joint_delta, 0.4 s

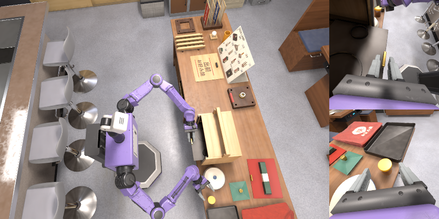R joints 45 46 126 103 -42 129 45, 589 -358 95, 48 -69 -55, -82 -57 -1, 80. L joints 101 42 66 97 131 45 -77, 524 22 134, 2 -77 -64, -100 -2 -1, 25. Torso joints 694. Base. Camera 349 -366 1602, 0 41 -91, 100 -8 -4

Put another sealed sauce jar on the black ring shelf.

R511499492498495519486500 L535512503516495519526500 B500500500
